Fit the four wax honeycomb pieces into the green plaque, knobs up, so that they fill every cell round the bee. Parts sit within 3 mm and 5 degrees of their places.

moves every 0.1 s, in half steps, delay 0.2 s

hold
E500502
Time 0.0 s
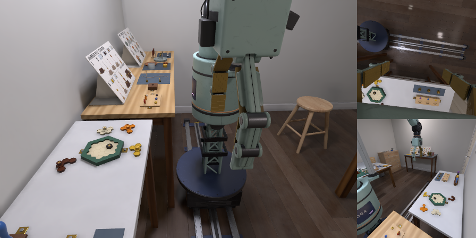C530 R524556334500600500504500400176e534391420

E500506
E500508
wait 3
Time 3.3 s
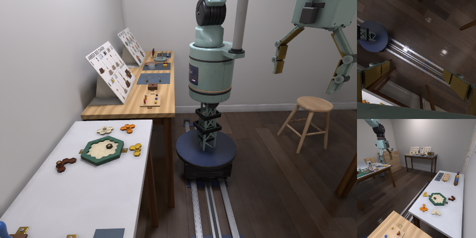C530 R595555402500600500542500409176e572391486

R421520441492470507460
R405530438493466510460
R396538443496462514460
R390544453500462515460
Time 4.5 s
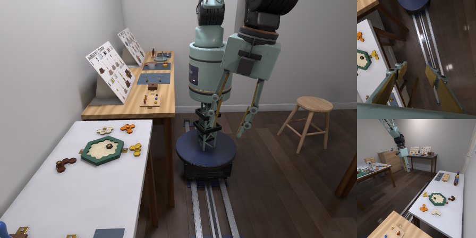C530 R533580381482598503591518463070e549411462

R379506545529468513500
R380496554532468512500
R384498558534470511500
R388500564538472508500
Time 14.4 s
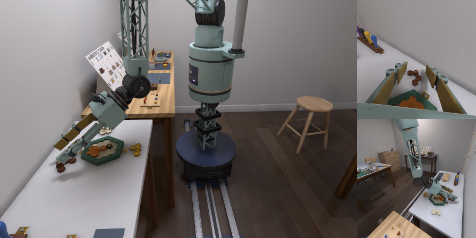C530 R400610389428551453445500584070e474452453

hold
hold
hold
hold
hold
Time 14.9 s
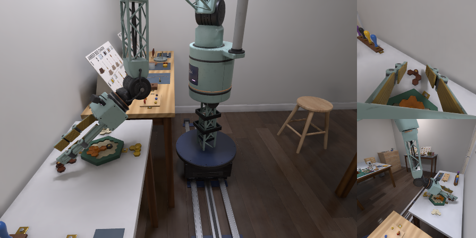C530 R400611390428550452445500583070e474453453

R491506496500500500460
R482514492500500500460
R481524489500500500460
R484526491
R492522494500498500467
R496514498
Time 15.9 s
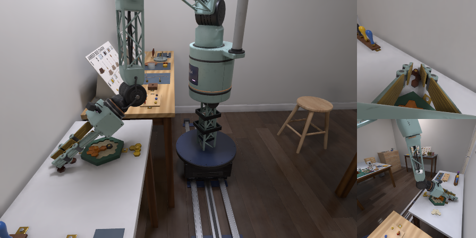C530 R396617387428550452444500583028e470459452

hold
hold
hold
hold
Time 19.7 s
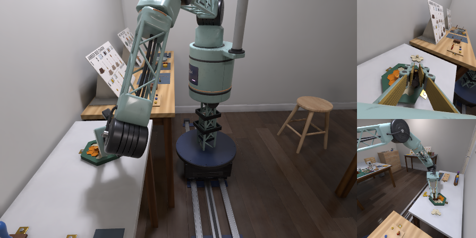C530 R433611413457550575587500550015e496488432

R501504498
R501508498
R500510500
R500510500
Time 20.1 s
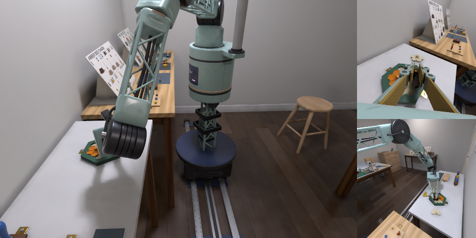C530 R432612413458550576587500549015e495489431

R502508501
hold
hold
hold
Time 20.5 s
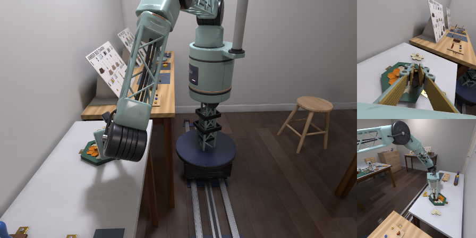C530 R432614413458550576587500549015e495491431

R500500500500500500510
R500500500500500500509
hold
hold
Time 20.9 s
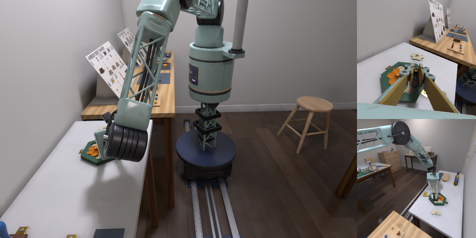C530 R432614413457550576587500549015e495491431

hold
hold
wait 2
R500484500498500499540
R500466500496500498540
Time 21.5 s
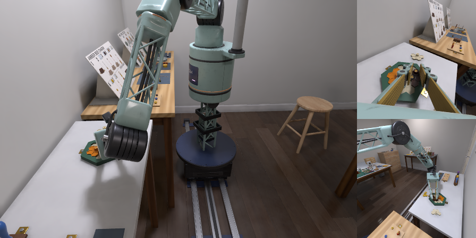C530 R432614413457550576587500549025e495491431

R508456497484498491540
R516460494474496484540
R520460494465496480535
R524472491457500479500
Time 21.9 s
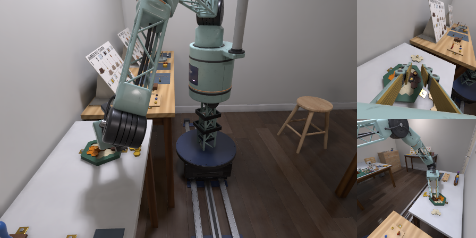C530 R433608413458556571586500550042e496482433

R526478490453502477500
R532482488451504473500
R539486487444510473500
R545490483438516472500
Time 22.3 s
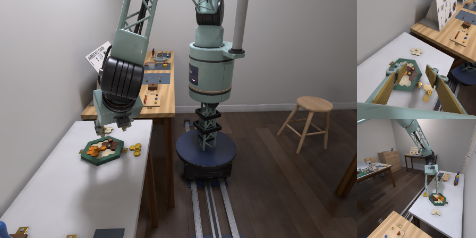C530 R439602411466579550586503552070e495453443

R556494477438522472500
R571500468442532472500
R577510464451536472500
R557530471471528476500
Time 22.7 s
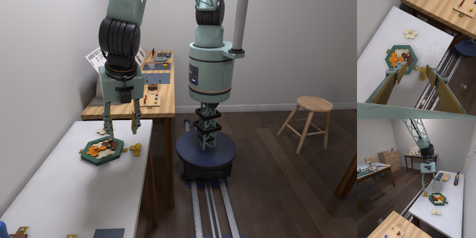C530 R450601407484597516592508539070e492428459

R530544483488518482500
R513542490
R503522497
R501510498
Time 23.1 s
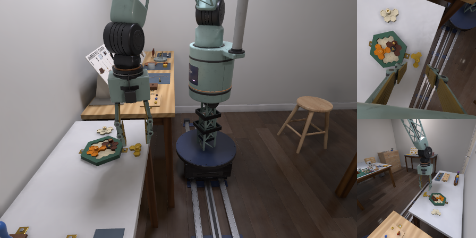C530 R461608402498600501598502520070e491425462

R500506500
hold
hold
hold
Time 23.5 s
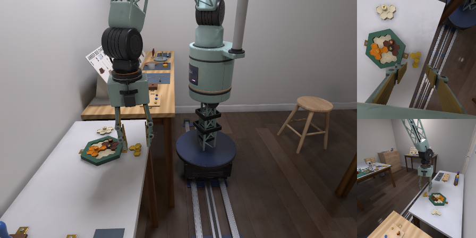C530 R461610402500600500598500520070e489427461

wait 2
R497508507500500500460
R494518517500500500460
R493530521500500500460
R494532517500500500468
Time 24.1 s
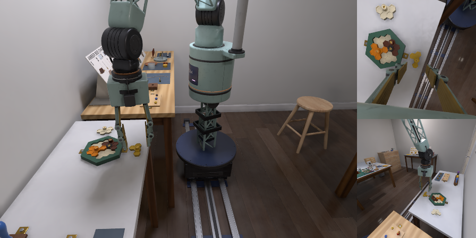C530 R461610402500600500598500520070e489427461

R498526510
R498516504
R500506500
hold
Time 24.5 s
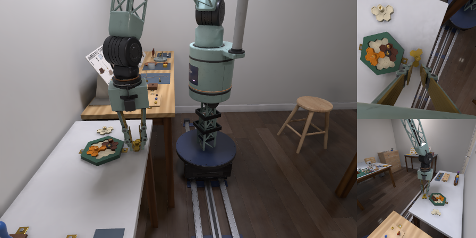C530 R459616406500600500598500520028e486430460

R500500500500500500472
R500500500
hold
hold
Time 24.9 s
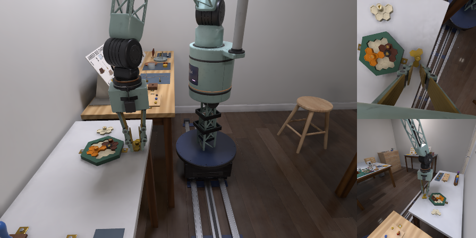C530 R459617406500600500598500520019e486431460

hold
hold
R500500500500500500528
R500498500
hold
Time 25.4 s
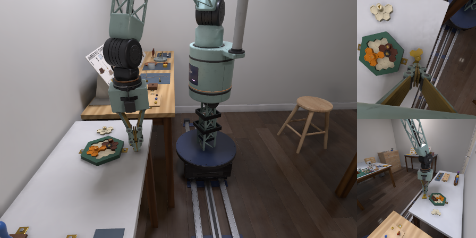C530 R459617406500600500598500520000e486431460

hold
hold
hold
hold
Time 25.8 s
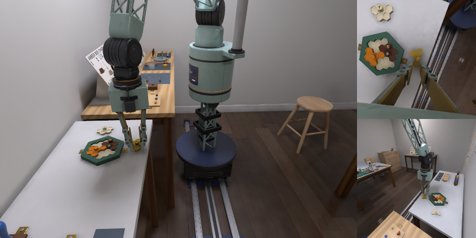C530 R459617406500600500598500520028e486431460

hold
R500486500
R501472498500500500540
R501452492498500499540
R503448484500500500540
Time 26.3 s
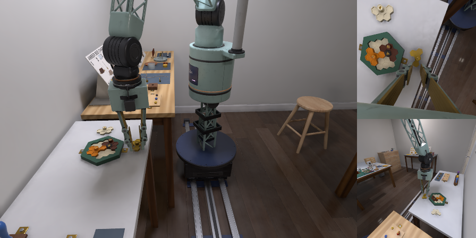C530 R459615406500600500598500520028e486430460

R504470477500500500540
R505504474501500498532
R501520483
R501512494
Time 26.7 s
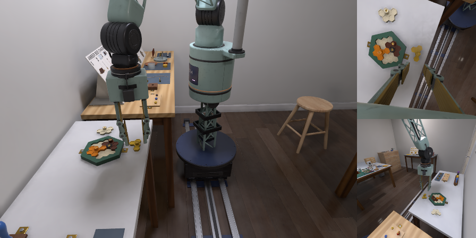C530 R460607402500600499598500520059e489425463

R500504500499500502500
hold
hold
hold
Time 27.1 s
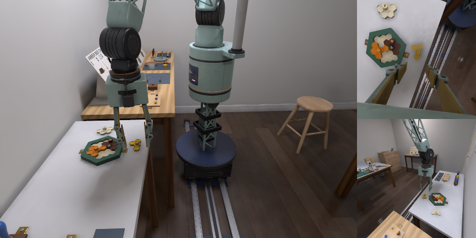C530 R460610401500600500598500520070e488428461

hold
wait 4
R497496512500506500500
R491492525500512500500
R489494534500518500500
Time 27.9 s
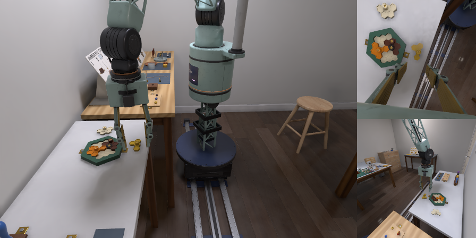C530 R460610401500600500598500520070e489427461

R490502533500522500500
R493506521501518498500
R496506509501510498500
hold
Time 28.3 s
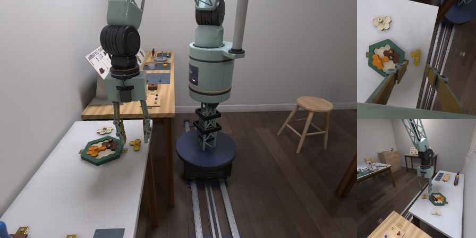C530 R458609408500600499600500506070e487425464

R500502500502502501500
hold
hold
hold
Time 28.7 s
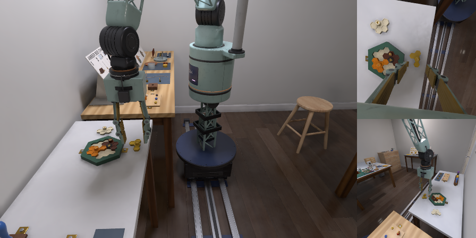C530 R458610408500600500600500502070e486425464

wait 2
R500510511500500500460
R499520522500500500460
R499530526500500500460
R499532522500500500461
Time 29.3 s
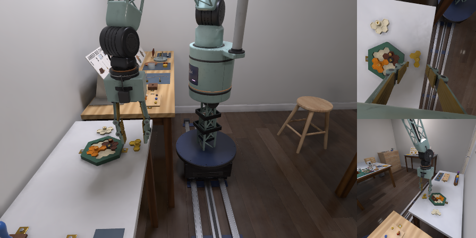C530 R458610409500600500600500503070e486425464

R501526513
R500514504
hold
R500502500
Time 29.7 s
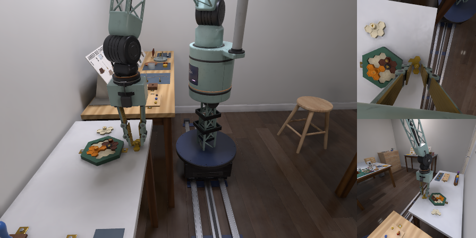C530 R458617413500600500600500503028e483428463

hold
R500500500500500500472
hold
hold
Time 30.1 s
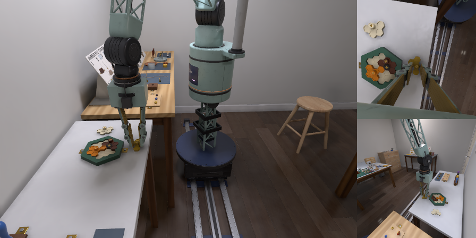C530 R458617413500600500600500503025e483429463

hold
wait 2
R500482500
R496464500500494500500
R482450501500468500500
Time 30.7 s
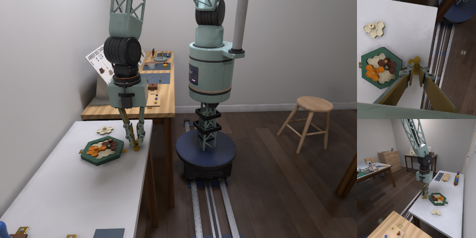C530 R458617413500600500600500503015e483429463

R466454502500444500500
R457468503501430498500
R455484502500426500500
R453498501500426500500
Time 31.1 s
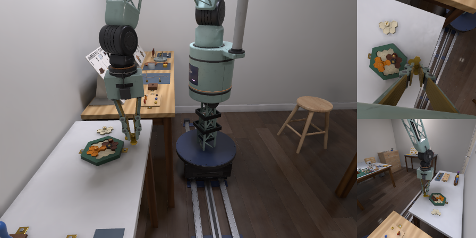C530 R454608413500600500597500525015e483423468

R455500504499426502500
R453500503499426502500
R455500504499424502500
R455500504499424502500
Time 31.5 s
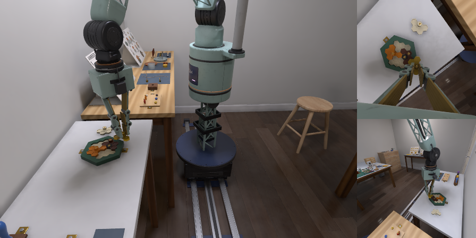C530 R444606414501600500569499573015e477423470

R452500505499426502500
R452500505499426502500
R453504503499424502500
R453506503499424502500
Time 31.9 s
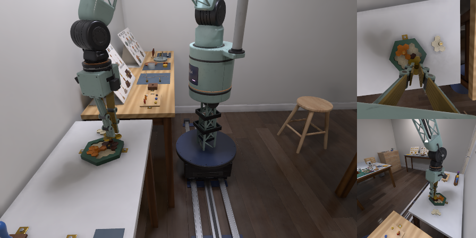C530 R434606415501600500518500598015e472426472

R459514504499434502500
R468522503499448502500
R479526502499468502500
R491522500
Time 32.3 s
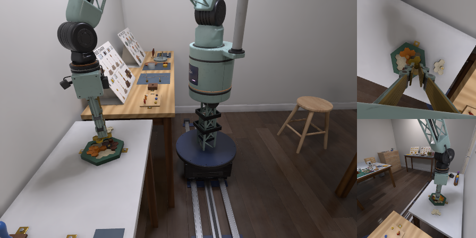C530 R425607415501600500469500595015e466429473

R500510500
R502502501
R500500500499500502500
hold
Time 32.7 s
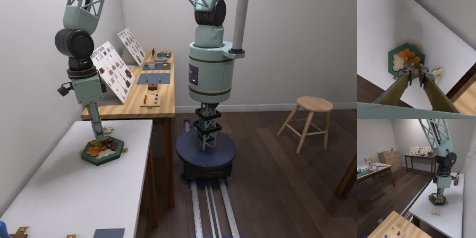C530 R422612416501600500451500587015e463433472

hold
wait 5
R500502500
R501506498
R501510498
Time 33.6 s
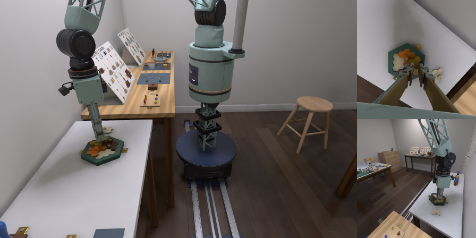C530 R422612416500600500451500587015e463432472

R500512500
R500500500
hold
hold
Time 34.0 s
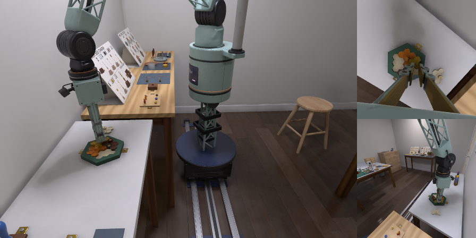C530 R422613415500600500451500587015e463434472

hold
hold
hold
hold
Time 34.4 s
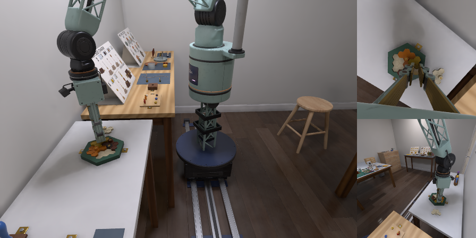C530 R422613415500600500451500587015e463433472

R498502499500502500500
R495502498500506500500
R495504498500508500500
R496504500
R497506503499496502500
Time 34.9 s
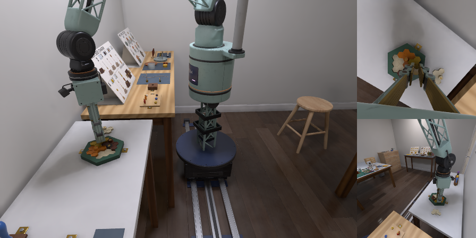C530 R421613415500600500453500588015e463434472

R498504504499486502500
R500502504502486501500
R503502503
R504504502502502501500
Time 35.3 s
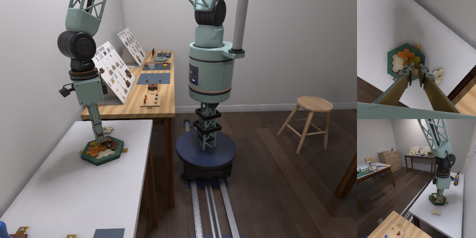C530 R421614416500600498450501587015e463433472

R506504501502512501500
R504504500501514498500
R503502497501508498500
R502504496501498498500
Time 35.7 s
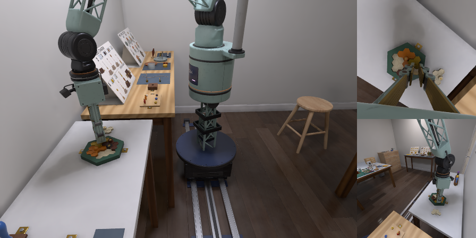C530 R422614416499600499452500588015e463434472

R502504496500488500500
R500502496500488500500
R497502497
R495502496498502499500
